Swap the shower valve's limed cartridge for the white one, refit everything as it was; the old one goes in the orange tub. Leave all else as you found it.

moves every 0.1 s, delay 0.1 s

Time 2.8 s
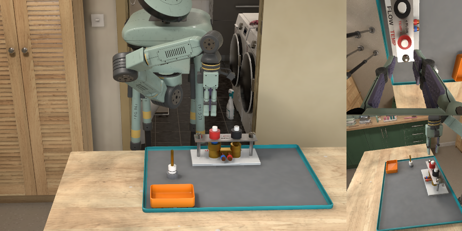C522 R535666673500600500496500400035e453637705

B497528519
B498522515
B498516511
B499509507
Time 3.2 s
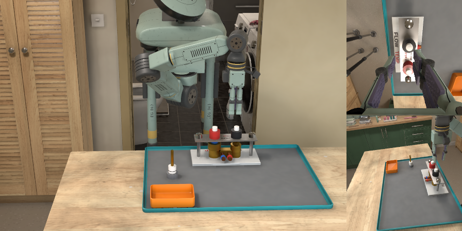C522 R557666676500600500502500400035e477637704

hold
hold
hold
hold
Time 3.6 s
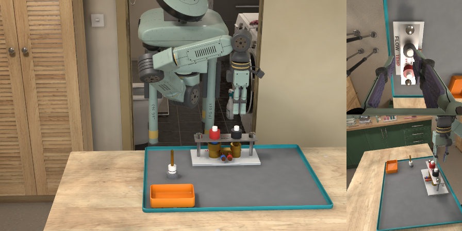C522 R557666677500600500503500400035e478637703

hold
hold
R498507494
R497514489
R497520490
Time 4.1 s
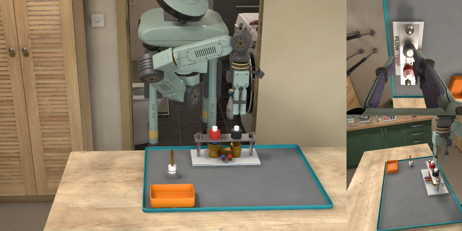C522 R557667676500600500503500400035e477638703

R498522493
R499514497
hold
hold
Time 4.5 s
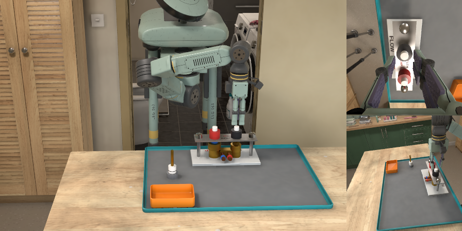C522 R556675672500600500503500400035e475642701

R500500500
hold
hold
R500500500
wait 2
R500510500
R500518500500500499489
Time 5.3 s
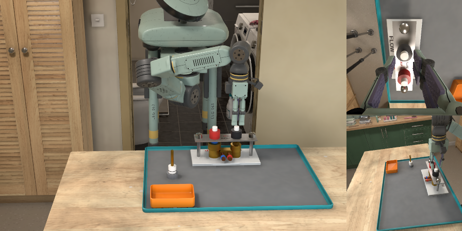C522 R556675672500600500503500400035e475642701

R500517499
R499511500500500500500
R499505500
R500502500
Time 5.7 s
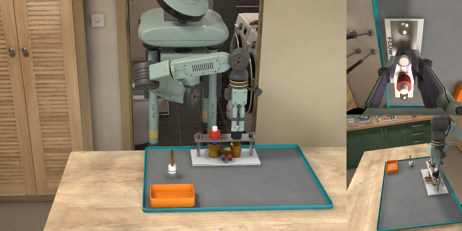C522 R556682673500600500503500400024e473645700

hold
R500500500500500500475
hold
hold
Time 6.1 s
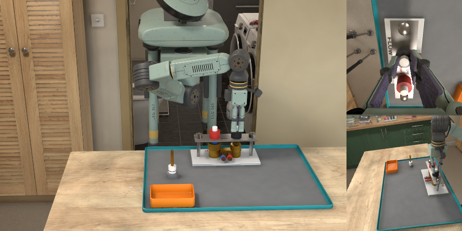C522 R556682672500600500503500400021e473645700

hold
hold
hold
hold
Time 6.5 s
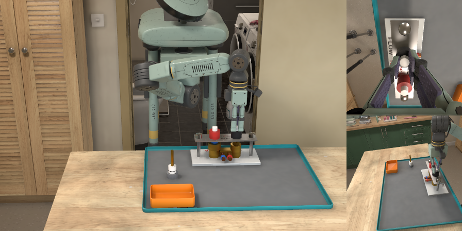C522 R556683673500600500503500400017e473645700

hold
R500496499
R500492499
R500488499
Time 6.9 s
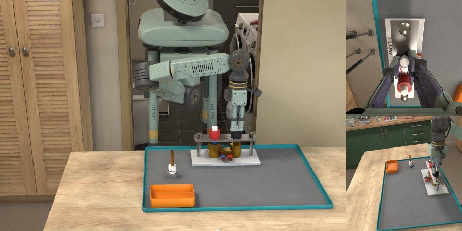C522 R556683673500600501503501400016e474645700

R500487500
R500490500
R500489500
R500491501
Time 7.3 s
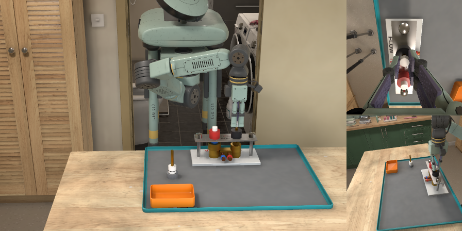C522 R556678672501600500503500400016e474643701

hold
hold
hold
R504501488
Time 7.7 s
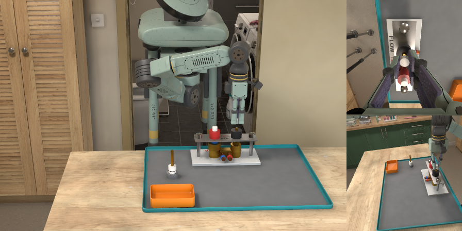C522 R556675672500600500503500400016e475642701

R509503475
R512516467
R512530463
R512538464
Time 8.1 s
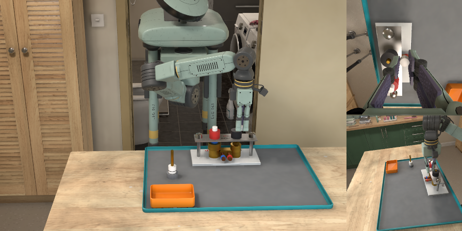C522 R560680661500600501503501400016e480644698

R511540467
R510544469
R509544474
R506541482
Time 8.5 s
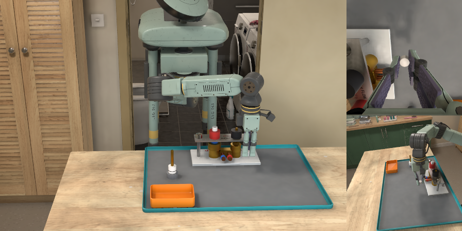C522 R565701646500600501503501400016e488656689

R504534490
R501524495
R500514498500500500519
R500506500
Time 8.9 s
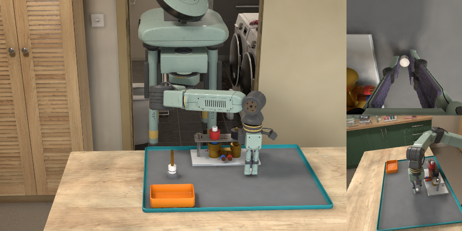C522 R566711643500600500503500400016e488661687

hold
hold
hold
hold
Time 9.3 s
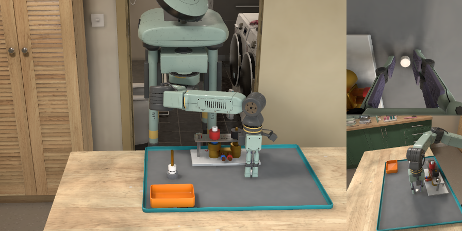C522 R566712643500600500503500400035e488661687

hold
hold
R498485500
R496468503
R491458510
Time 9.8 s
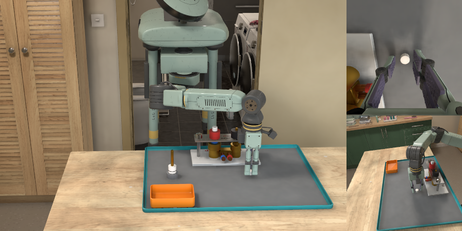C522 R565705643500600500503500400035e488658688

R484456516
R477457521
R474462524
R472465527
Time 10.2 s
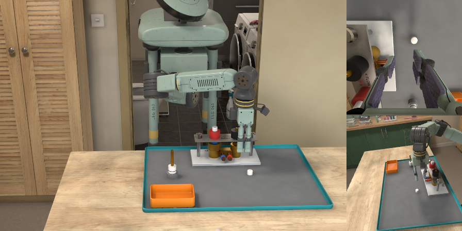C522 R556687652501600500503500400035e480649695

R469468530
R467473531
R467479531
R471491528
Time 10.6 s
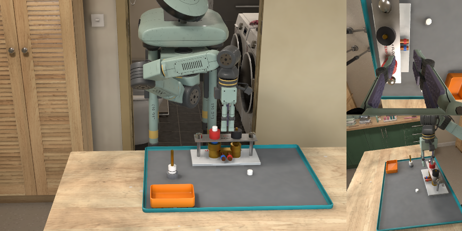C522 R544675664501600499503499400035e470645703

R478503521
R488506512
hold
hold
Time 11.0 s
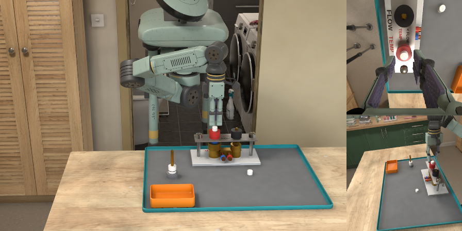C522 R536675672500600500503500400035e460645709

hold
R500509500
R500517500500500500489
R500517500
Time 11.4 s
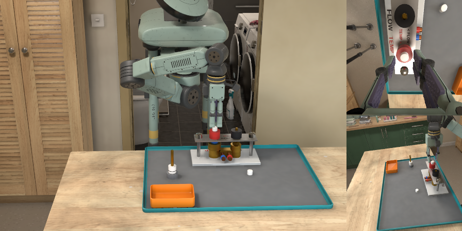C522 R536678672500600500503500400035e460646709

R500512500
R500506500
hold
hold
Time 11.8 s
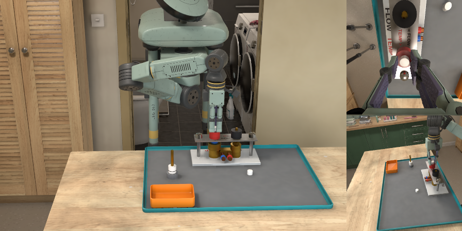C522 R536682672500600500503500400024e458648709

R500499500500500500475
hold
R500500500
hold
hold
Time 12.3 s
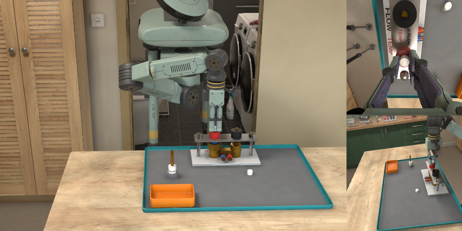C522 R536682672500600500503500400017e458648709

hold
hold
hold
hold
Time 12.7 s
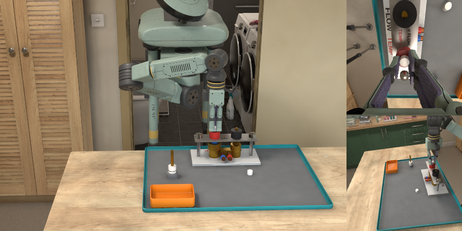C522 R536682672500600500503500400016e458648709

hold
R500497500
R500493500
R500489500
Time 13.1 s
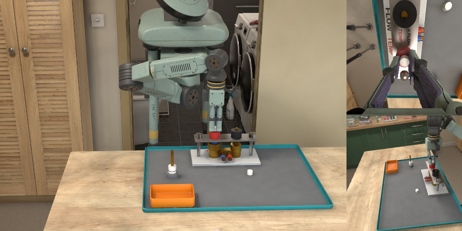C522 R536682672500600501503501400016e458648709

R500485500
R500488500
R500488499
R500492500
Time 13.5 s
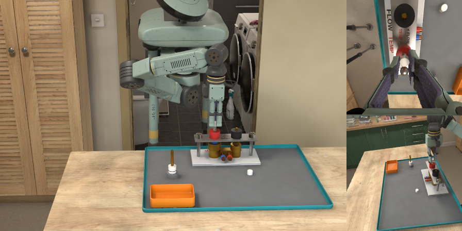C522 R536676672500600500503500400016e460645709

hold
R500500500
hold
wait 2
R508504488
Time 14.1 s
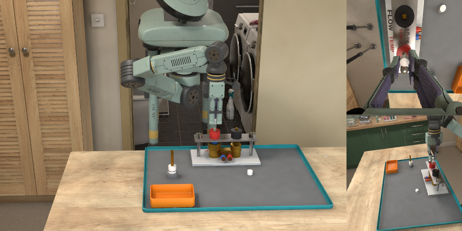C522 R536675672500600500503500400016e460645709

R516509475
R521519468
R522529465
R521534466
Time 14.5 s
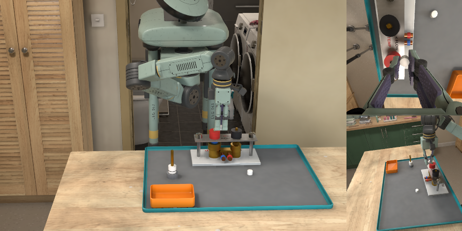C522 R542680663500600501503501400016e467647703

R521538467
R519540470
R517542474
R513540481
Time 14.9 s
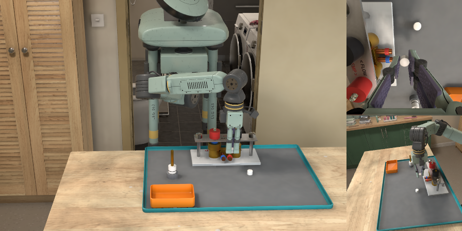C522 R552698647500600501503501400016e478657692

R507534489
R503524495
R501513499500500500519
R500505500
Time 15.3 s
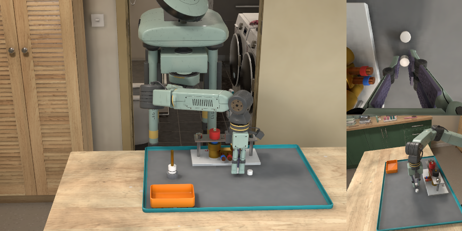C522 R555711643500600500503500400016e479662690

R500502500
hold
hold
hold
